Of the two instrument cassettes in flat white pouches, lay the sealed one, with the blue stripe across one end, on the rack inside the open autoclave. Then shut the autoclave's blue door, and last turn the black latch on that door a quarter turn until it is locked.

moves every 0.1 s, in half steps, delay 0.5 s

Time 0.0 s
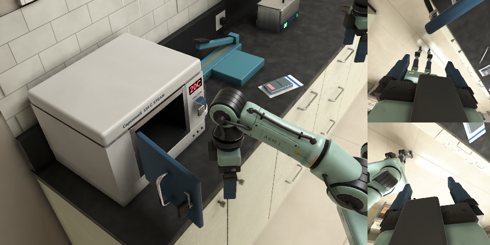C542 R618663502500600500501500600094e633629433 L511682397500600500501500600094e572655369

hold
R498506507500500503500
R493516518499498506500
R487534539498496514500
R477554564498492521500
R470572584496492528500
R464584596496490532500
R460588601495490534500
R461590603496488535500
R462588604496488535500
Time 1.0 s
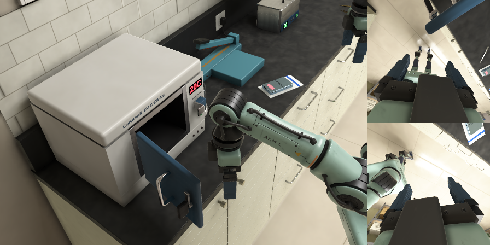C542 R617666506496600499500501600094e633629437 L511682397500600500501500600094e572655369

R462588604496490535500
R461588606496490535500
R462588604496490535500
R462588604497490537500
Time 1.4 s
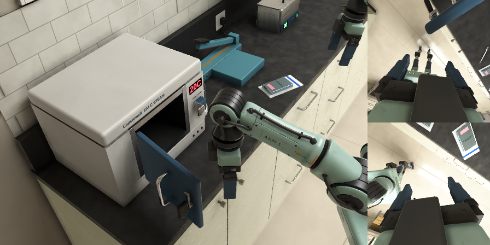C542 R611679521478597496493503600094e631631452 L511682397500600500501500600094e572655369

R465586605497490537500e464594630
R464586603497490537500
R465586605496490535500
R466584602496490535500
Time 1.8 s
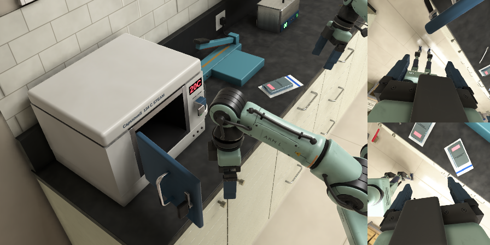C542 R605694538460591490486504599094e621638472 L511682397500600500501500600094e572655369

R466582599498490534500
R471568583497492530500
R478550561498494524500
R487528537499496516500
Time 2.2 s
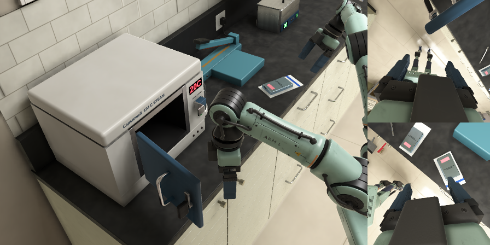C542 R599708555443581486480503598094e617655493 L511682397500600500501500600094e573655369

hold
R498504507
R498500501
hold
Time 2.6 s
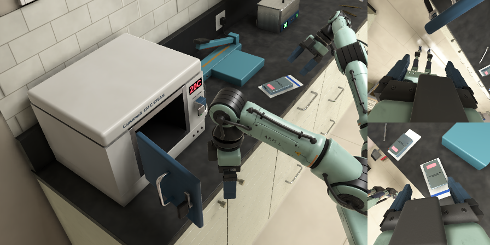C542 R593721571431569480474501596094e623679510 L511682397500600500501500600094e573655369

hold
R492510499500494500500
R482524499500488500500
R469546495498484501500
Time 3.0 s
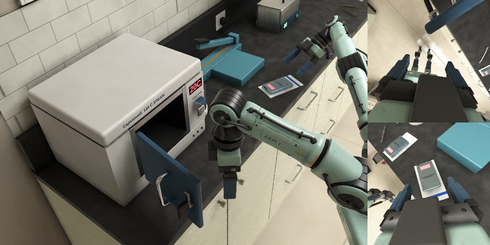C542 R592723574428566479472500596094e625685512 L511682397500600500501500600094e573655369

R464560492498486501500
R466562490
R473556490
R482542493
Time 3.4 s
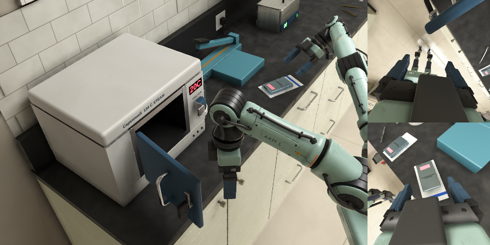C542 R592724574428566479472500596094e625685512 L511682397500600500501500600094e573655369

R492530496
R497518500
hold
hold
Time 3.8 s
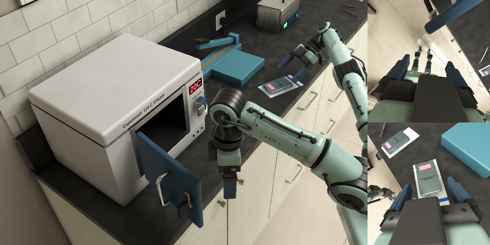C542 R586733573429565472464500593094e623693514 L511682397500600500501500600094e573655369

hold
R500500500500500500460
R500500500500500500460
R500498500500500500460
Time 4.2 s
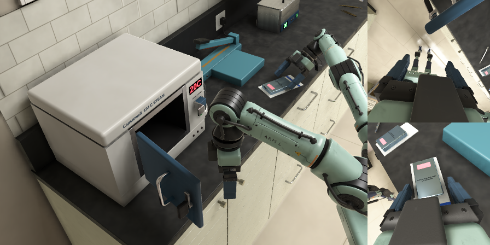C542 R584738572429565473464500593094e621692514 L511682397500600500501500600094e573655369

R500498500500500500490
R500498500500500500490
R500500500500500500490
hold
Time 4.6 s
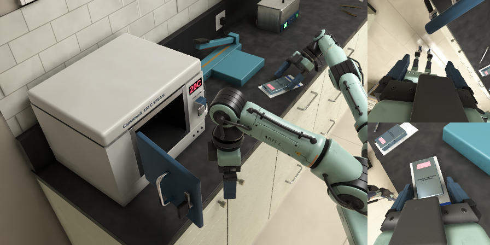C542 R584738572429565473464500593074e621692514 L511682397500600500501500600094e573655369

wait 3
R499492498 L498500497502504503497
R498480497 L494498495505508506489
R489462485500502500500 L487498489509516516500
R483450470500506500500 L481496484514522522491
R469444448500512500500 L479496481517528527500
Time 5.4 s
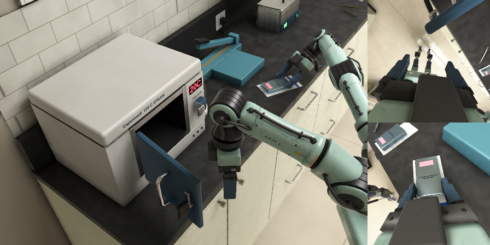C542 R584738572429565473464500593067e621692514 L511682397500600500501500600094e573655369

R460444428500516500500 L479494478517528527491
R448446412500518500500 L477494479518530529500
R442450401499520498500 L477494479517530530491
R439452393499522498500 L477494479518532531500
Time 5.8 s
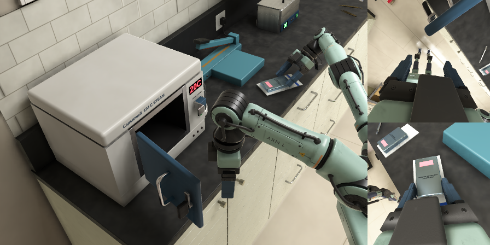C542 R583735571429565473465500594067e621690513 L509682396495600503506497600074e574652366

R437456387499522498500 L477492479518534531491
R433460385500522500500 L476492478521534532500
R432466386500522500500 L476490478521534532490
R430470388498522501500 L477490479521532532500
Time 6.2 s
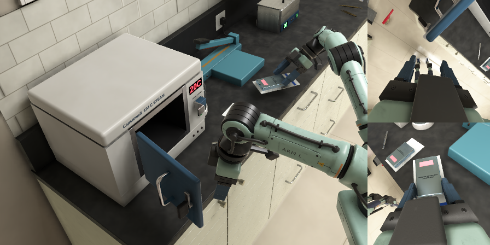C542 R576726560427565480473500596067e613668503 L506681393481597515523490597056e582644355

R430474388497522500500 L477490479518532531491
R428478389497522500500 L480490480518532531500
R427484390500524500500 L479490478519532533491
R425488391500524500500 L479490478521534532500
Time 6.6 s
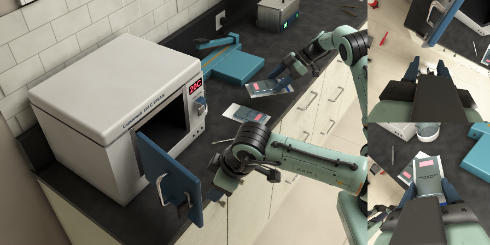C542 R566719542425566490486499599067e612647484 L502680389469590530544485589037e588640345

R425492391500524500500 L479490478521534532491
R425494394500524500500 L482490479518534531500
R425496394500524500500 L482490479518532531496
R422498394500524500500 L481492484518532531500
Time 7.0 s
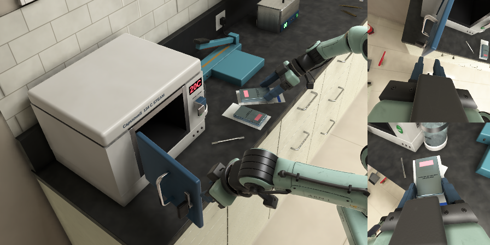C542 R554715524425566499499501600067e621636468 L498678386461580546562486577019e592639336

R420500395500524500500 L475494489518530529495
R421500399500524500500e493508525 L463502507515526524500
R425500404500522500500e478512534 L449510528510518517500
R426498406500522500500 L436520552505512511500
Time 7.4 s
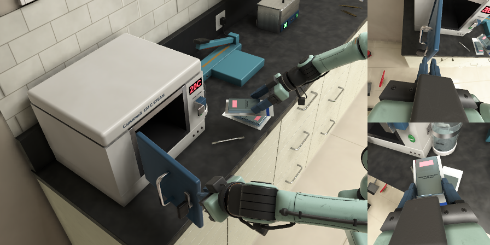C542 R541713506425566510513500599067e628632458 L495677383458566562577490563002e593639330

R421498406501524502500 L422526567
R416498403501524502500 L422526570
R411498402501526502500 L435524560
R411498402500526500500 L458516541
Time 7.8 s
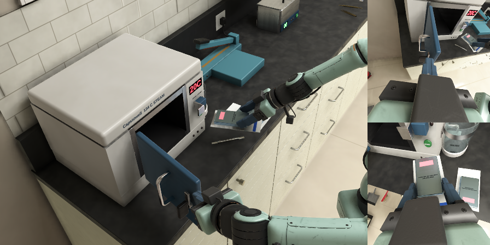C542 R528713488428566520527500596067e630632457 L491676381460553575587498549000e590642327

R411498402500526500500 L480508520
R411498406500526500500
R413498412500526500500 L497500500
R423500425501524502500
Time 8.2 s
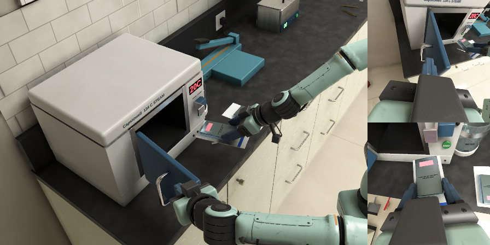C542 R513713471431565531542500591067e616635462 L477680393461550577589500545000e574652334

R440500442501518502500
R461500464501512502500
R481498481
hold
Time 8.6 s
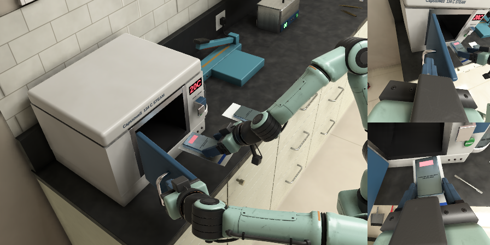C542 R499713455437566541555500584067e595641460 L475681395461550577589500545000e571654336

hold
hold
R485500513
R466502528
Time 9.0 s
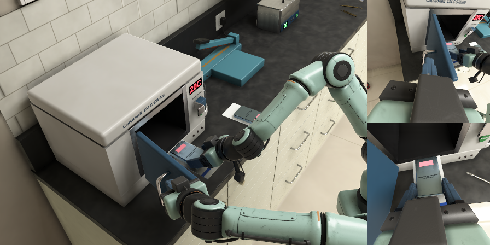C542 R491713447441566547562500578067e585646457 L475681395461550577589500545000e571654336

R435504553500498500500
R410506571
R394506585
R386506588500496500500
R389506586
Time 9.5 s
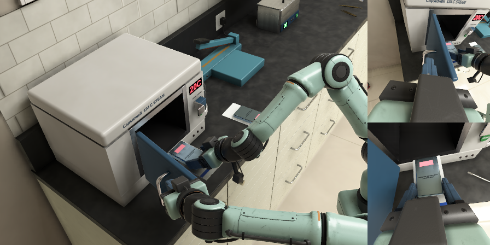C542 R490713447441565547562500578067e584646456 L475681395461550577589500545000e571654336

R394504585
R401506578
R407506573
R417508563
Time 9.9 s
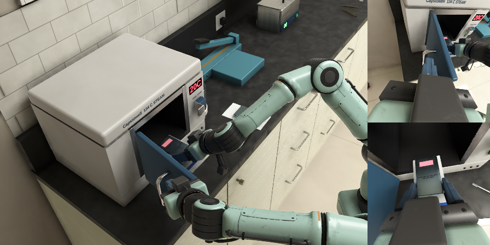C542 R477714457441566546562500579067e578652458 L475681395461550577589500545000e571654336

R431510555
R450514539
R467516526
R481514514
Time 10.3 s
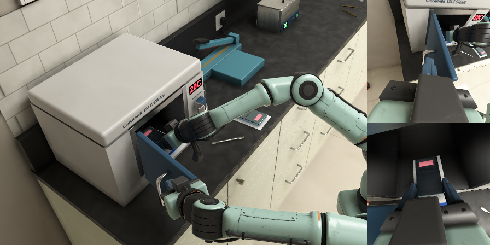C542 R460715471440566545561500580067e567664459 L475681395461550577589500545000e571654336

R489510508
hold
R498506501500500500520
hold
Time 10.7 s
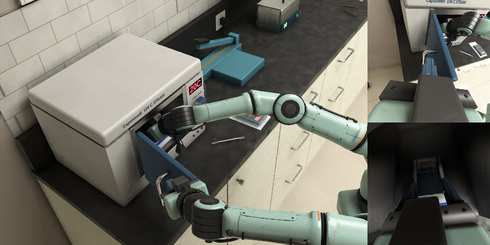C542 R447717481440566545560500580067e556681456 L475681395461550577589500545000e571654336

hold
hold
hold
hold
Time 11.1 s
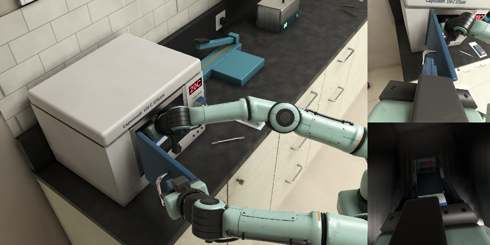C542 R445718483440565546560500580072e555684455 L475681395461550577589500545000e571654336

R507498492
R518496484
R538490470
R558486457
R577482443
R594478431
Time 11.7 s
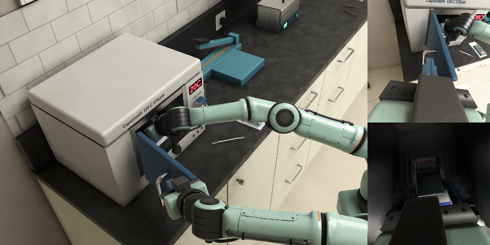C542 R445719483440565546560500580087e555683455 L475681395461550577589500545000e571654336

R603474424499500498500
R611470421
R616468435
R620466454
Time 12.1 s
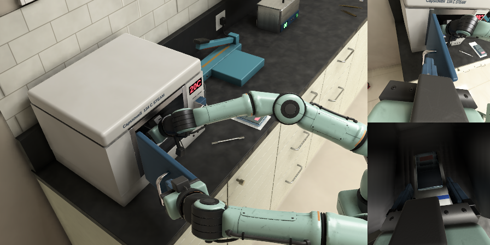C542 R450718479440565546560500580087e560675458 L475681395461550577589500545000e571654336

R623466489
R623468519
R619472551
R613478573
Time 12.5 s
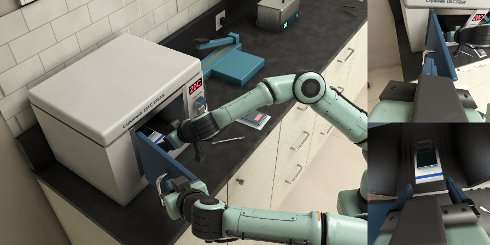C542 R468713466440565546560500580087e575655459 L475681395461550577589500545000e571654336

R609484588499502498500
R607486595
R607486598
R607486598500502500500
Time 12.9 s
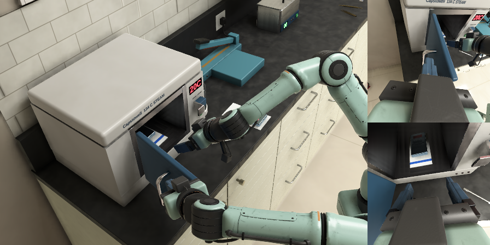C542 R488707464439565546560500580087e592643462 L475681395461550577589500545000e571654336

R607486598
R605488596
R603486596500502500500
R595488589
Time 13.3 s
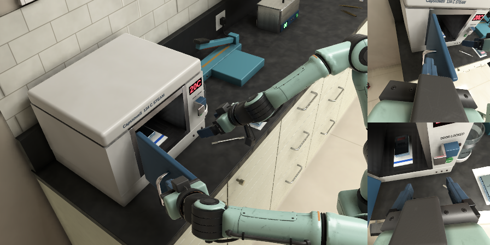C542 R506705478440566546561500579087e611636463 L475681395461550577589500545000e571654336

R578490572
R555494551
R530496528
R512498513
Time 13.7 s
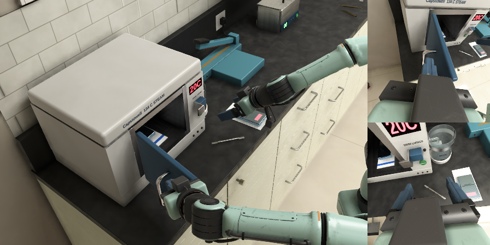C542 R521703492440565546561500579087e625633460 L475681395461550577589500545000e571654336

hold
hold
hold
L506500505
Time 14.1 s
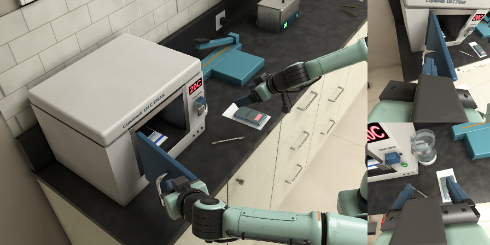C542 R536701505440565546561501579087e637632457 L475681395461550577589500545000e571654336

L515500514
L532498531501498502500
L549496546501496502500
R500500500500502500500 L566496566503490500500
L575498579503488500500
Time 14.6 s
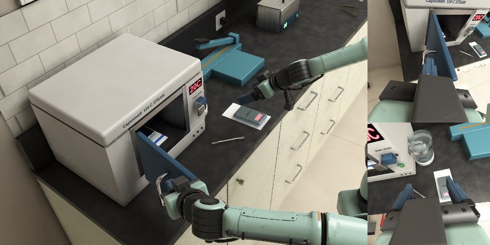C542 R537701507440566546562500579087e637632457 L475681395461550577589500545000e571654336

L580498595506484501500
L573498603508484504500
L562498608509482506500
L550500612509482506500
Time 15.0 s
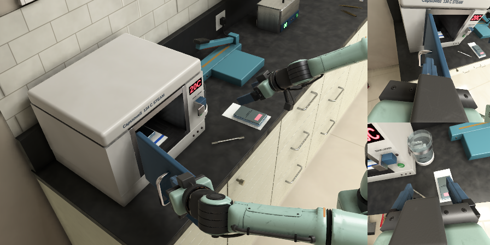C542 R537701506440566546562500579087e637632457 L479681399460550577589500546000e575651335

L537500614508484507500
L525500618508484507500
L512500621508484507500
L502498620510482507500
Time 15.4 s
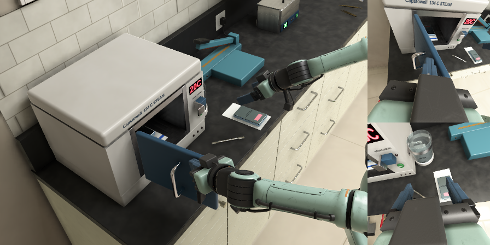C542 R537701507441566547562500578087e637632457 L491681413453547574584500553000e585643336

L489498620510484507500
L478498618510484510500
L464498613510484510500
L456498609511484512500
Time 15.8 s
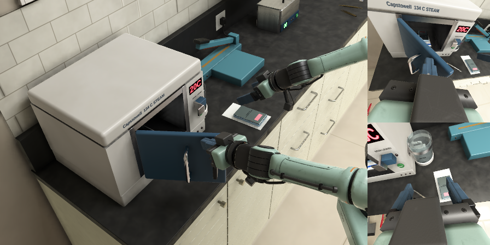C542 R537701506441566547562500578087e637632457 L498681434443541571578500562000e587640347

L449498597511484512500
L449498582511486512500
L453498564508488511500
L457498549507492510500
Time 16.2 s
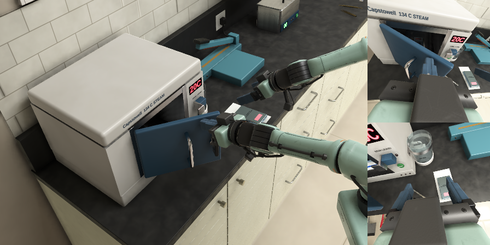C542 R537701506441566547562500578087e637632457 L497681452436536568573499569000e586642361

L463498537506494508500
L468500528508496507500
L471502524505496506500
L474500522505498506500
